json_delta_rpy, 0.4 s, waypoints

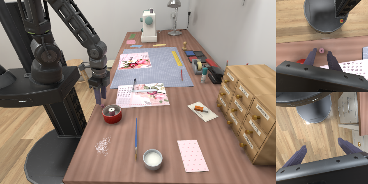R 387 55 1055, 0 0 -100, 0 100 0, 110. L 118 427 811, -5 -15 -99, -95 31 0, 38. Camera 752 678 1277, -83 -8 -56, -5 100 -6

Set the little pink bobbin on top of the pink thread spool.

{"right": {"position": {"x": -0.1, "y": 0.0, "z": 0.0}, "rotation": {"roll": 0.1, "pitch": 0.0, "yaw": 0.0}}, "left": {"position": {"x": 0.3, "y": -0.1, "z": -22.5}}}
